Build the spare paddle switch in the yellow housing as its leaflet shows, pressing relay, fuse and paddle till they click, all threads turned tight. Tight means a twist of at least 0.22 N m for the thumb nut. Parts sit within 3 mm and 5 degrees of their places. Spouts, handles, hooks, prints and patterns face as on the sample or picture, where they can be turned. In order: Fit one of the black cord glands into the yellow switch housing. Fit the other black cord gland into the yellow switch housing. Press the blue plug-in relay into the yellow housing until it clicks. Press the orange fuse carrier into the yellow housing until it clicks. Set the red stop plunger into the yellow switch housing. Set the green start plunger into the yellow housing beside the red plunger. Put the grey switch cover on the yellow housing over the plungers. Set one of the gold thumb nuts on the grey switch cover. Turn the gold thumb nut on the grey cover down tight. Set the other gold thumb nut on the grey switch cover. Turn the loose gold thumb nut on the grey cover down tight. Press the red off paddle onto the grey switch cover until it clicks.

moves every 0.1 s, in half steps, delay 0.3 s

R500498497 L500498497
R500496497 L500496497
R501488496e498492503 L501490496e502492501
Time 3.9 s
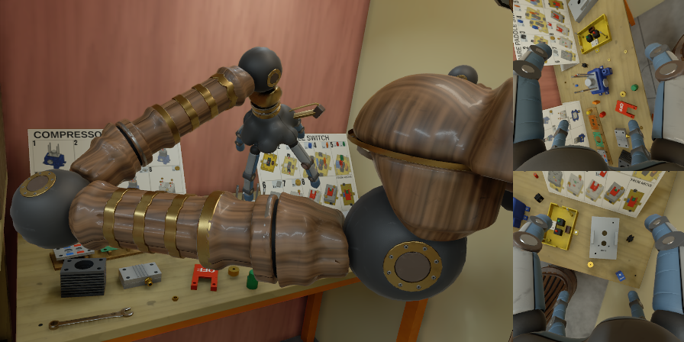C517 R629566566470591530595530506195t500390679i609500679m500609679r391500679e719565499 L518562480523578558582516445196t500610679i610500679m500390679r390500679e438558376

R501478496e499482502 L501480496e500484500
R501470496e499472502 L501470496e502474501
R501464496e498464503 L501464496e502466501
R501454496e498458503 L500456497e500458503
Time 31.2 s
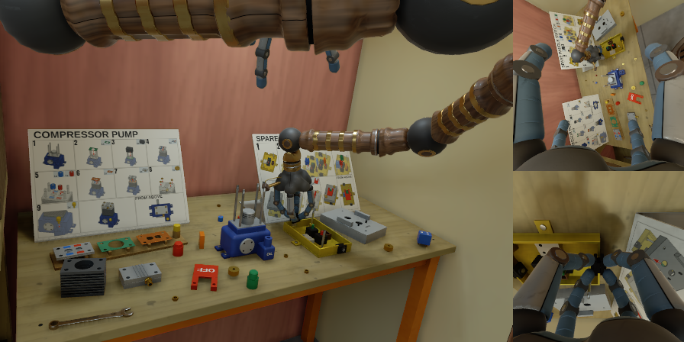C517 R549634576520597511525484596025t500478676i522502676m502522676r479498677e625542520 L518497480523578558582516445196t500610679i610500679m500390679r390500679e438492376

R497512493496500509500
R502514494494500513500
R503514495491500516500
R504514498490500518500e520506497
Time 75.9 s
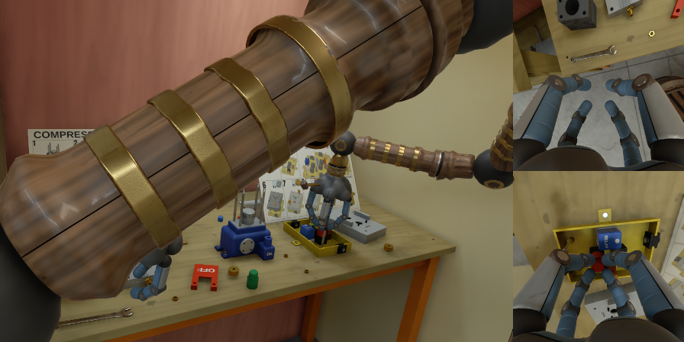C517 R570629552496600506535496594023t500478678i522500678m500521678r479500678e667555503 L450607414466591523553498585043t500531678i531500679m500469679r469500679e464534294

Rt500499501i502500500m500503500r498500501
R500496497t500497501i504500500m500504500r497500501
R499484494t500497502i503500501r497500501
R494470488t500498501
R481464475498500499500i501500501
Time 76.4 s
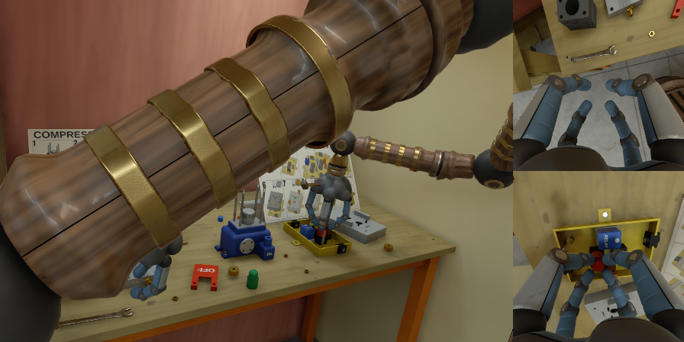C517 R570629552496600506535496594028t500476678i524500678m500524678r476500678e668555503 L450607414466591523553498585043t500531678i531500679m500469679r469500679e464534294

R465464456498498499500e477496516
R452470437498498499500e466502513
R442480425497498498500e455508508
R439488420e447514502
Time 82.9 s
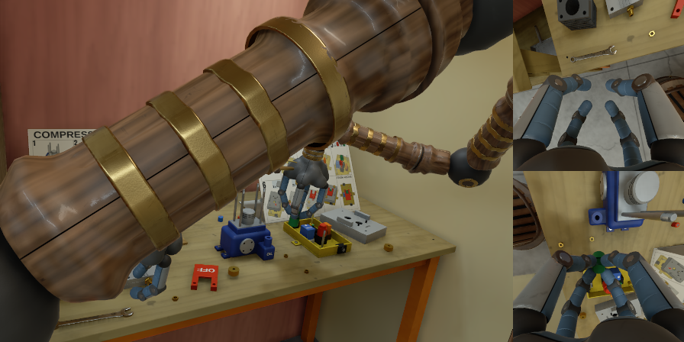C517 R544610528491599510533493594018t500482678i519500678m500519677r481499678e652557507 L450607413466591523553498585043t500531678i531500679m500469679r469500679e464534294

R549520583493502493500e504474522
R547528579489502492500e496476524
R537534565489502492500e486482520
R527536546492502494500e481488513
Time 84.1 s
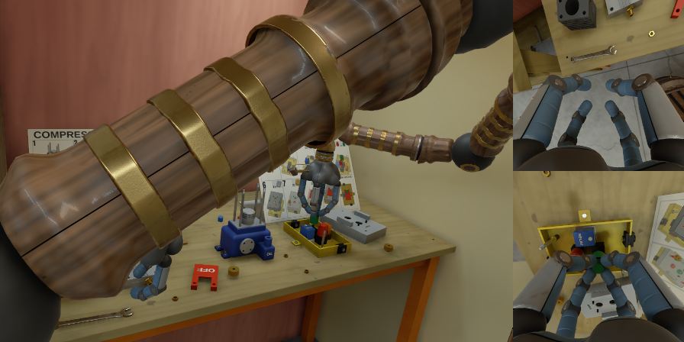C517 R564623563501600500535500594018t500482678i519500678m500519677r481499678e656548514 L450607414466591523553498585043t500531678i531500679m500469679r469500679e464534294

hold
R500498497
hold
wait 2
R502500497499500502500
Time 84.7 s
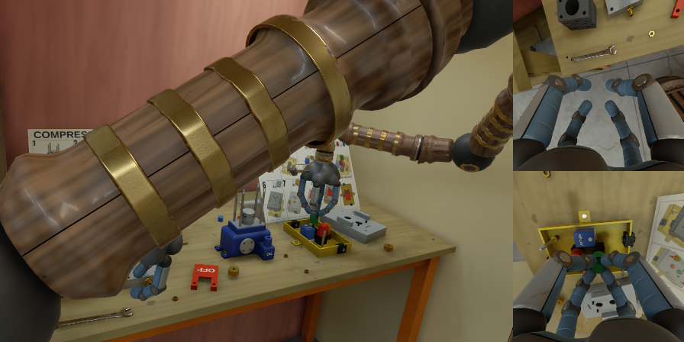C517 R564623563501600500535500594018t500482678i519500678m500519677r481499678e656548514 L450607414466591523553498585043t500531678i531500679m500469679r469500679e464534294

R502506497
R503510500
R501510498
R501508498
R501508498
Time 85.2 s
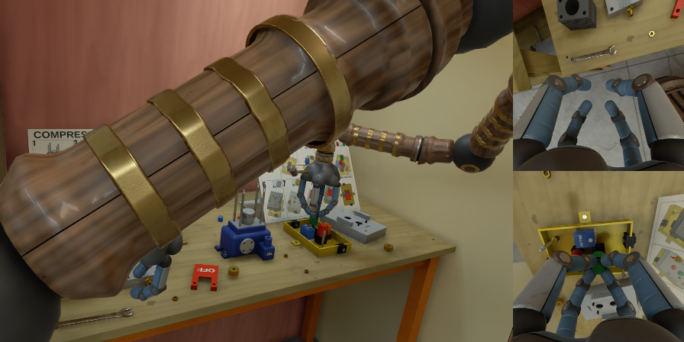C517 R564624563500600499534501594018t500482678i519500678m500519677r481499678e656549513 L450607414466591523553498585043t500531678i531500679m500469679r469500679e464534294

R501508498
R502510497
R504510498
R503508500
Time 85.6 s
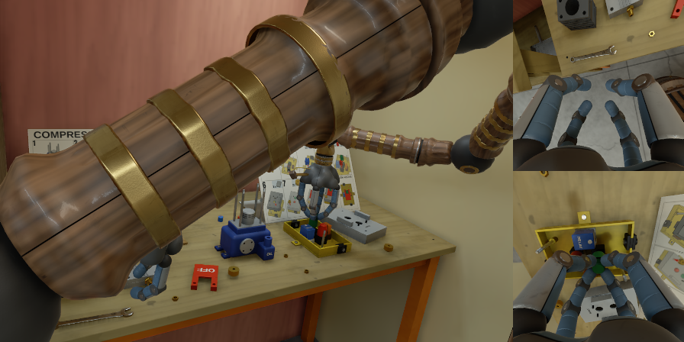C517 R564626563500600499534501594018t500482678i519500678m500519677r481499678e655550513 L450607414466591523553498585043t500531678i531500679m500469679r469500679e464534294

R501504498
R501502498
hold
hold
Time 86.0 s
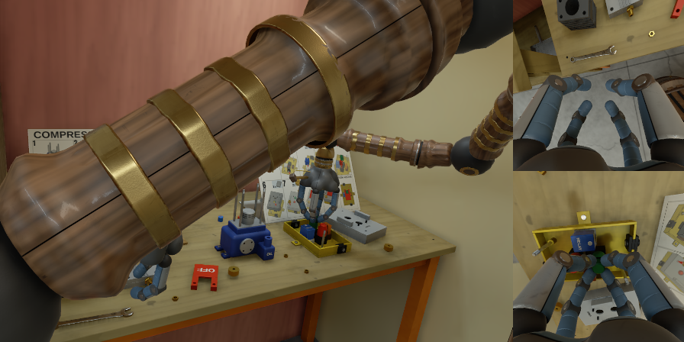C517 R564628563500600499535501594018t500482678i519500678m500519677r481499678e655550512 L450607414466591523553498585043t500531678i531500679m500469679r469500679e464534294

R501500498t500505498i492500496m500493497r508500496
R501498498t500500501i499500500m500499500r501500500
Rt500499500i501500500m500501500r499500500
Rt500499499i501500499m500501499r499500499
Rt500498499i502500499m500502499r498500499
Rt500497500i502500500m500502500r498500500
Rt500498500i502500500m500502500r498500500
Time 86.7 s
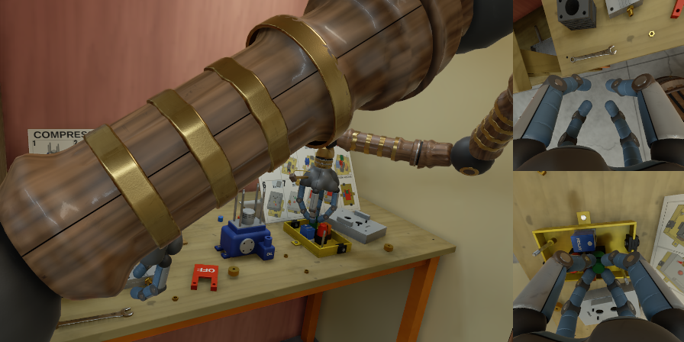C517 R564628563500600499535501594021t500480679i520500679m500521678r480500679e655550512 L450607414466591523553498585043t500531678i531500679m500469679r469500679e464534294

Ri503500500r498500500
Rt500499500i503500500m500501500
Rt500498501m500501501r498500501
R501496498t500495501i504500501m500504501r496500501
R501488498t500490501i509500501m500510501r490500501
R503476500t500486500i514500500m500515500r486500500e501488513
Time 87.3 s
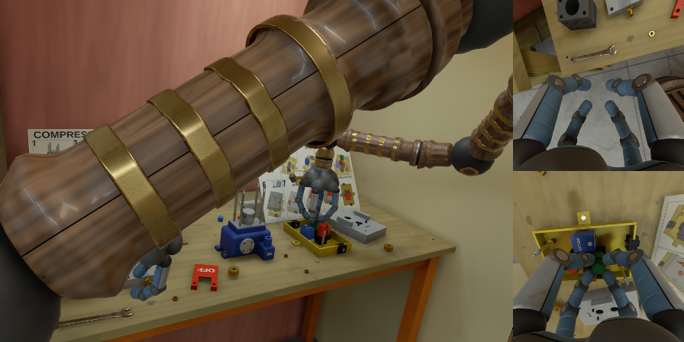C517 R564628563500600499534501594027t500477678i524500678m500524678r476499678e655550512 L450607414466591523553498585043t500531678i531500679m500469679r469500679e464534294

R511472505500502500500t500483500i517500500m500518501r482500500
R520472509500506500500t500483500i518500500m500519501r481501500
R528474515500510500500t500482500i519500500m500519500r481500500
R538478522500512500500t500483500i519500500m500518500r481500500
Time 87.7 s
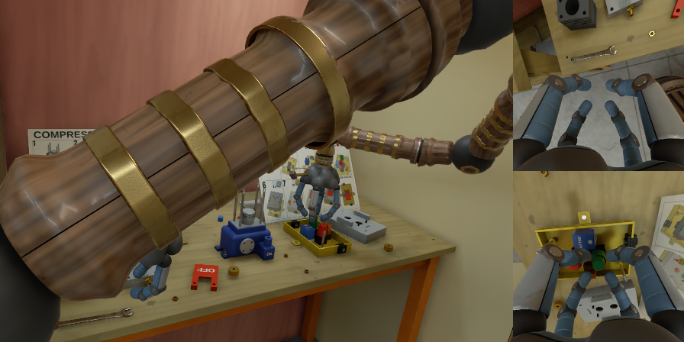C517 R564624563500600500535500594056t500462679i537500678m500537678r463499678e656549513 L450607414466591523553498585043t500531678i531500679m500469679r469500679e464534294

R547484528500514500500t500483500i519500500m500518500r481500500
R550488530500516500500t500483500i519500500m500518500r481500500e522490501
R553492532500516500500t500483500i518500500m500518500r482500500e522490501
R553496532500516500500e518494498
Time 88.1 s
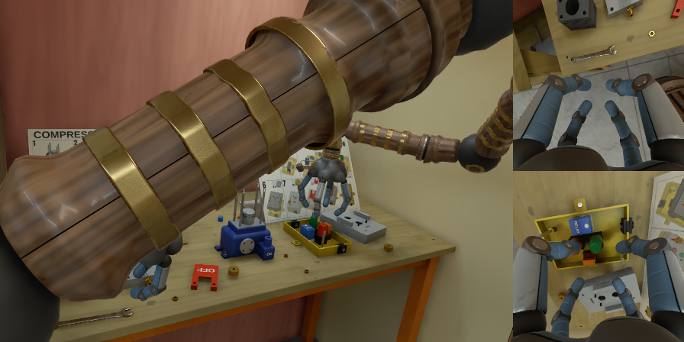C517 R572620568500600500543500590100t500439679i560500679m500560679r440500679e661548513 L450607414466591523553498585043t500531678i531500679m500469679r469500679e464534294

R554498531500516500500e517496497
R553498530501516498500e516496499
R551500531501518498500e514496498
R551500531500518500500e513496499
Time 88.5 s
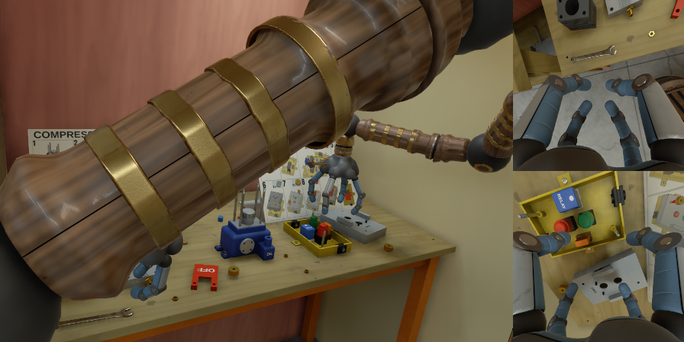C517 R582619574500600499553501585133t500423679i576500679m500576679r424500679e665547512 L450607414466591523553498585043t500531678i531500679m500469679r469500679e464534294

R551502531500516500500e513494499
R551506531500516500500
R548512529503516500500
R546516525503514500500
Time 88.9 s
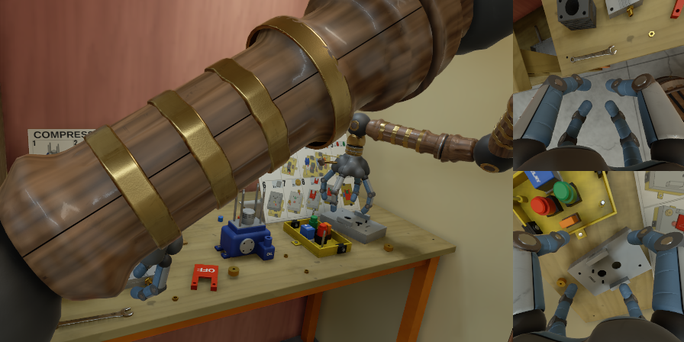C517 R593619581500600499564501577135t500423679i577500679m500577679r423500679e670546511 L450607414466591523553498585043t500531678i531500679m500469679r469500679e464534294

R535518520500510500500
R525518513500508500500
R514518508
R508516503
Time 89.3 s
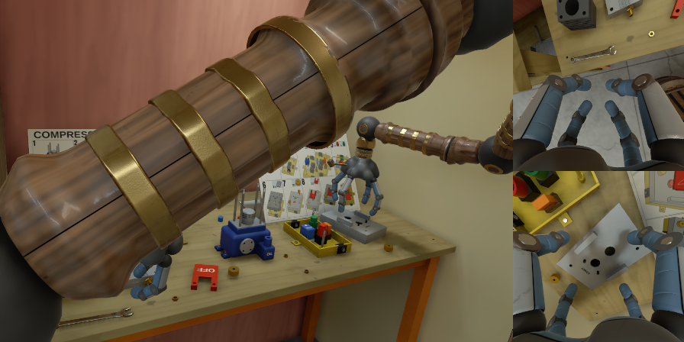C517 R604623588500600500572500570135t500423679i577500679m500577679r423500679e672547509 L450607414466591523553498585043t500531678i531500679m500469679r469500679e464534294

R503508500
hold
hold
R502498497500502500500
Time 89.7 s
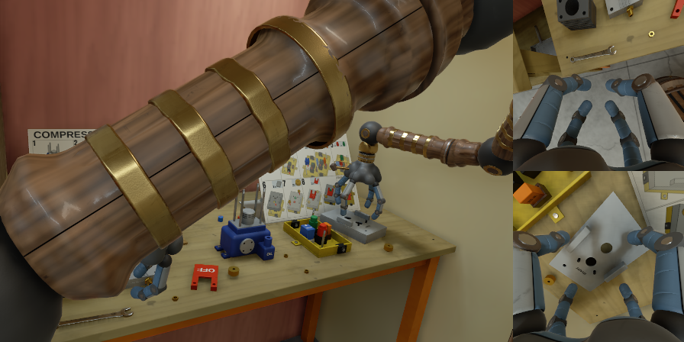C517 R606627590500600499573501568135t500423679i577500679m500577679r423500679e672548509 L450607414466591523553498585043t500531678i531500679m500469679r469500679e464534294

Re498494506
hold
hold
R498508499
R498518499
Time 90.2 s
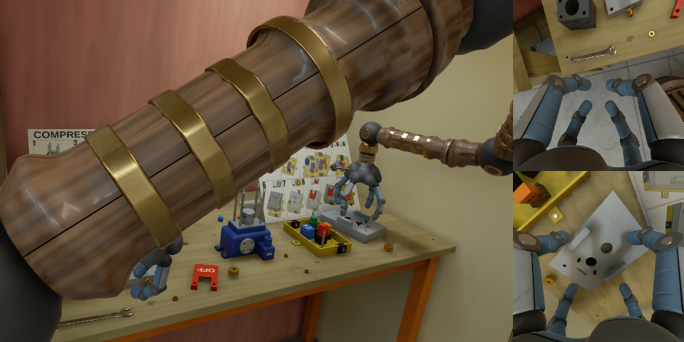C517 R606627590500600500574500567135t500423679i577500679m500577679r423500679e672547509 L450607414466591523553498585043t500531678i531500679m500469679r469500679e464534294

R500524497
R501524496501498498500t500503500i497500500m500497500r503500500
R501520496t500508500i495500500m500495500r505500500
R501516498t500505500i495500500r505500500
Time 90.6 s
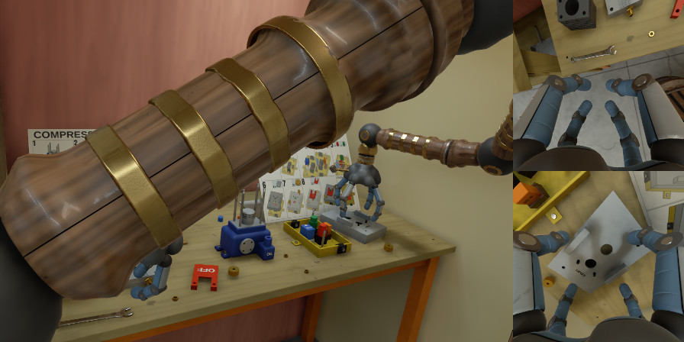C517 R606629590500600499574501567135t500423679i577500679m500577679r423500679e671548509 L450607414466591523553498585043t500531678i531500679m500469679r469500679e464534294

Rt500504500i495500500m500495500r505500500
R501500498t500499500i495500500m501500500r505500500
Ri495500500r505500500
Ri495500500m500501500r505500500
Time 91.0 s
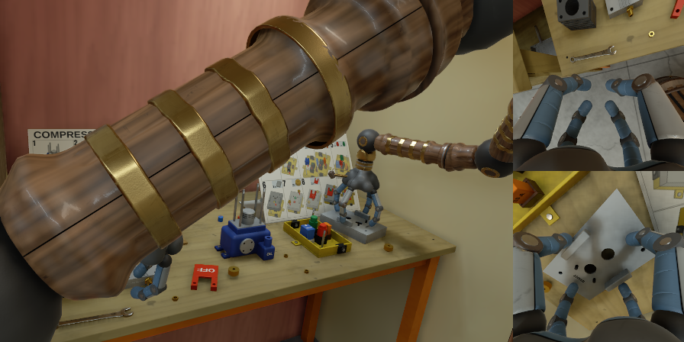C517 R606634590501600500573500568126t500428679i574500679m500574679r426500679e670549508 L450607414466591523553498585043t500531678i531500679m500469679r469500679e464534294

Rt500505500i495500500m500493500r505500500
Rt500510499i489500499m500486499r511500499
Rt500514498i484500497m500480497r516500497
Ri487500498r513500498
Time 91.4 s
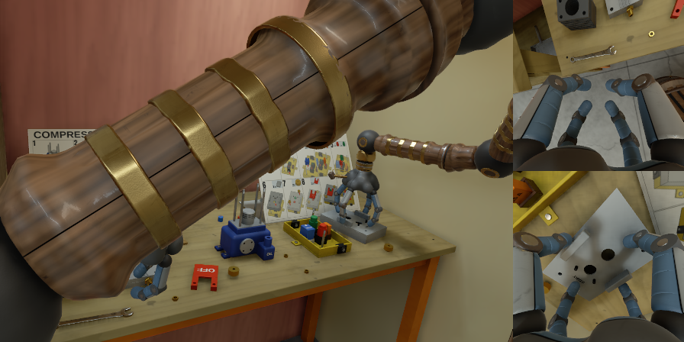C517 R606634590500600500573500568127t500427679i567500679m500574679r432500679e670549508 L450607414466591523553498585043t500531678i531500679m500469679r469500679e464534294

Rt500516498i489500498m500478497r511500498
Rt500514499i497500500m500481498r503500500
Rt500511499i503500501m500485499r497500501
R501494498t500509499i507500502m500488499r493500502
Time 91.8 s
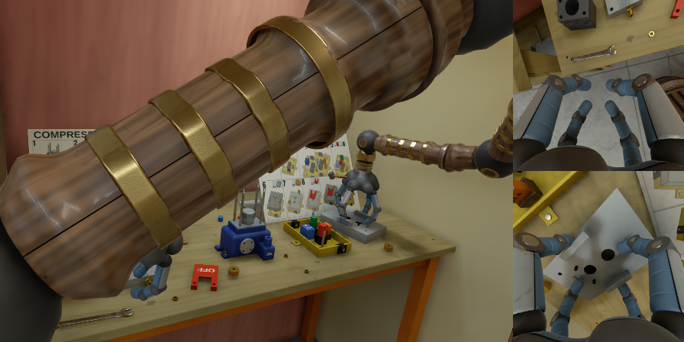C517 R606634590501600500573500568122t500430679i554500677m500571679r446500677e670549508 L450607414466591523553498585043t500531678i531500679m500469679r469500679e464534294

R500480497500496500500i506500501m500487499
R497462493502490501500t500511499i501500500m500484498r499500500e511486508
R490448486504474501500t500514498i495500498m500480497r506500498e523480506
R485440480506458502500t500515498i493500498m500478497r507500498e525480506
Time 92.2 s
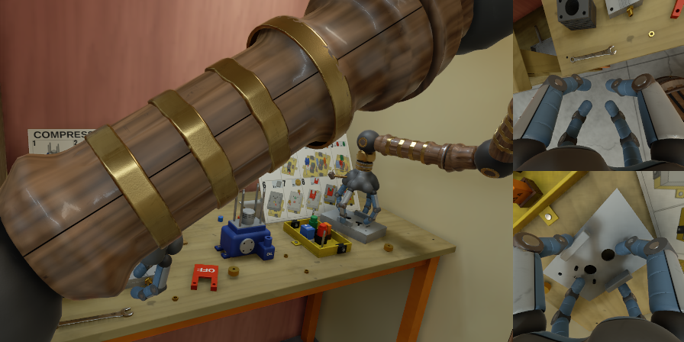C517 R606634590501600500573500568122t500430679i554500678m500572679r445500678e670549508 L450607414466591523553498585043t500531678i531500679m500469679r469500679e464534294

R480444476506448502500i494500499r506500499e523480506
R480452476507444500500i498500500m500479497r502500500e521478508
R477462477508444499500t500513499i501500501m500481498r499500501e519478508
R479466478508444499500t500511499i504500501m500483498r496500501e518476510
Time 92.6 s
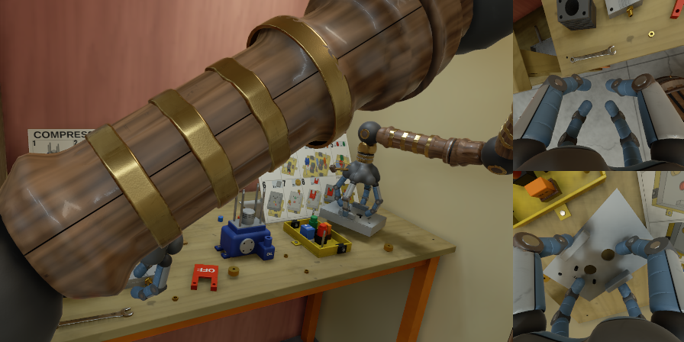C517 R603623587499600504555497583122t500430679i551500676m500572679r450500676e676545509 L450607414466591523553498585043t500531678i531500679m500469679r469500679e464534294

R477468477507444497500t500510499i506500501m500485499r494500501e515476510
R477470477507444497500t500509499i506500501m500487499r494500501e512476511
R474474474507444497500t500510499i503500501m500486499r497500501e509476511
R474476474508444496500t500513499i497500500m500481498r503500500e508474513
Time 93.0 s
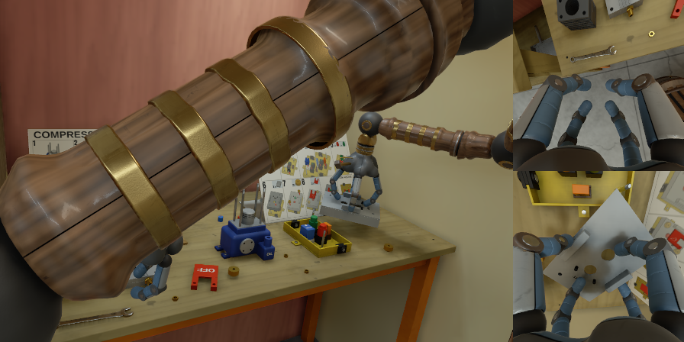C517 R599616583498600509520492598122t500430679i551500677m500572679r450500677e680541509 L450607414466591523553498585043t500531678i531500679m500469679r469500679e464534294

R472480473508446496500t500515498i493500498m500478497r506500498e504474515
R474482474508446496500r506500498e503474517
R472484473507446493500t500514498i497500499m500479497r503500499e499474519
R471486475507446493500t500512499i502500501m500481498r499500501e496472519
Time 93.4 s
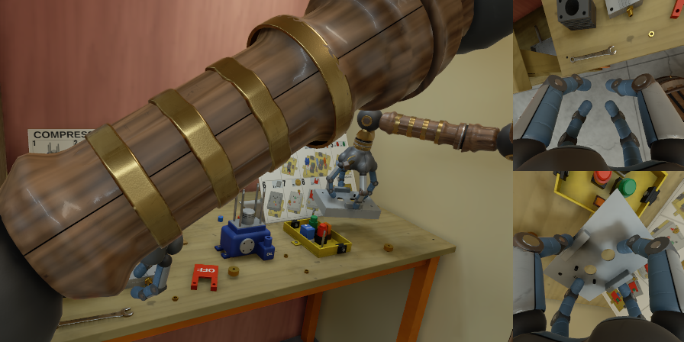C517 R593610578496599514471485595122t500430679i554500678m500572679r446500678e684535512 L450607414466591523553498585043t500531678i531500679m500469679r469500679e464534294

R471488475505446493500t500511499i504500501m500483498r496500501e492470521
R474490474505446493500t500510499i505500501m500485498r495500501e491468523
R474490474503444492500i504500501m500486499r495500501e488470524
R474492474501444491500i502500500m500484498r498500500e483472525
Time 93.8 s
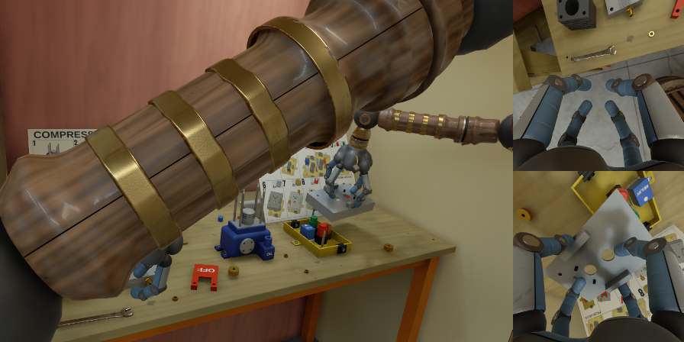C517 R586607573494598518435483574122t500430679i550500677m500572679r450500677e684528516 L450607414466591523553498585043t500531678i531500679m500469679r469500679e464534294

R473494476501446491500t500512499i498500500m500481498r503500500e480470525
R473496476500446490500t500514498i495500499m499479497r506500499e474470526
R474498477498446489500t500515498i494500499m499478497e472470527
R474500477495446489500t500514498i497500499m499479497r503500499e466472527
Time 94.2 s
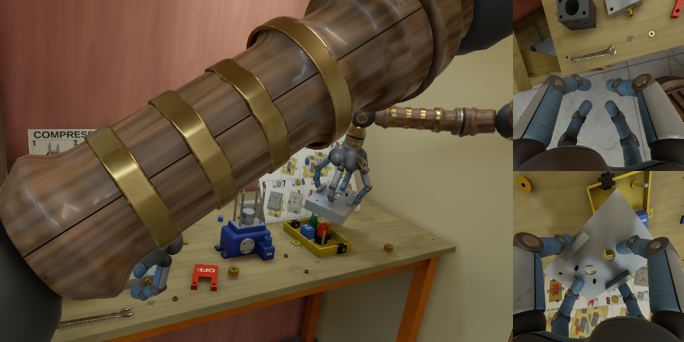C517 R581606568493598518411486544122t500430679i554500677m500572679r445500678e683523520 L450607414466591523553498585043t500531678i531500679m500469679r469500679e464534294

R474504477494446491500t500512499i501500500m500481498r499500500e462474527
R474508477491446491500t500510499i505500501m500484498r495500501
R474514477489446492500t500509499i506500501m501486499r494500501
R475522480487448491500i505500501m500487499r494500501
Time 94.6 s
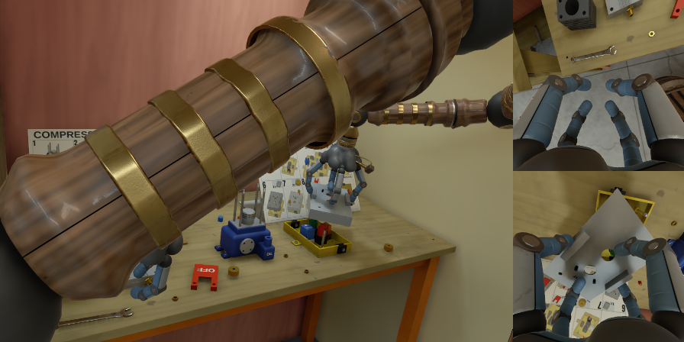C517 R574606563495599513400495499122t500430679i549500676m500572679r451500677e675515526 L450607414466591523553498585043t500531678i531500679m500469679r469500679e464534294

R482536485489458492500t500511499i501500500m500484498r499500500
R486546488492470494500t500513498i495500499m500479497r505500499
R493542493497484498500t500515498i493500499m500478497r507500499
R500532497m500478497r506500499e483512500
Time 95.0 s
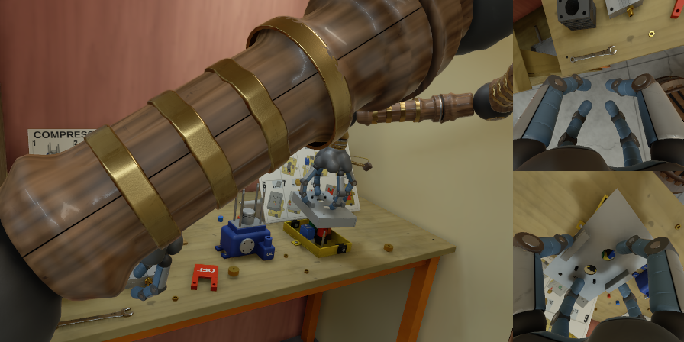C517 R568611559498600502408500460122t500430679i555500677m500572679r445500678e666514530 L450607414466591523553498585043t500531678i531500679m500469679r469500679e464534294

R502516497t500514498i498500499m500479497r502500499
Rt500512498i503500500m500482498r497500500
Rt500510499i506500501m500485498r494500501
Rt500508500i507500502m500487499r493500502
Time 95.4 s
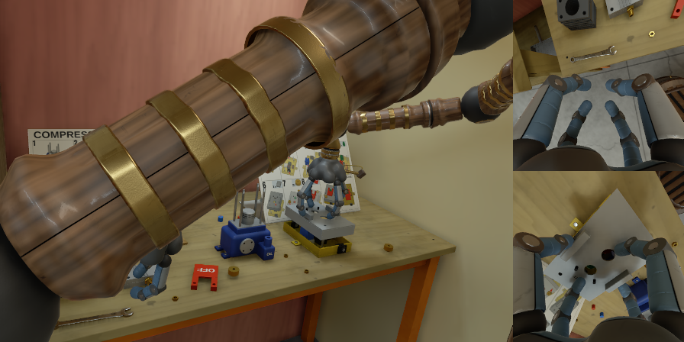C517 R567620557500600499413500451122t500430679i549500677m500572679r450500677e662516530 L450607414466591523553498585043t500531678i531500679m500469679r469500679e464534294

R501498498t500510499i504500501m500485499r497500501
R503502500t500512499i499500500m500482498r502500500
R503506500t500514498i494500498m500479497r506500498
R503508500t500515498i493500498m500478497r506500498
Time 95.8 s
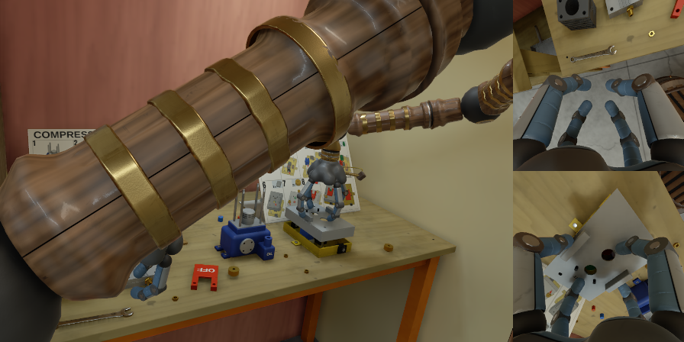C517 R567620557500600500413500451122t500430679i555500678m500572679r445500678e662517530 L450607414466591523553498585043t500531678i531500679m500469679r469500679e464534294

R501506498500498500500i496500499r504500499
R501506498t500513498i500500501m500480497r500500501
R501506498t500512499i503500501m500482498r497500501
R502508497t500510499i505500501m500484498r495500501
